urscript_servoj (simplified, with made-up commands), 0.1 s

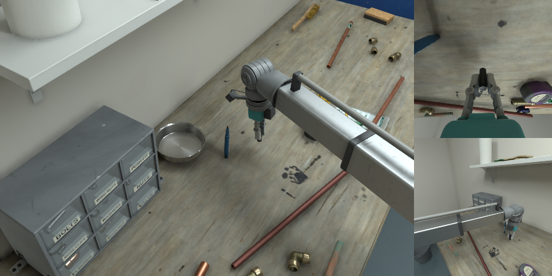R joints 67 206 200 -3 -97 -23, 375 -799 63, -10 9 -99, -70 -71 0, 13. Torso joints 657. Camera 687 -5 837, -14 -71 -69, -98 19 0
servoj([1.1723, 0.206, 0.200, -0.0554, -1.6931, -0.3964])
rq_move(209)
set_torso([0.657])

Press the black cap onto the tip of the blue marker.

rq_move(255)
set_torso([0.685])
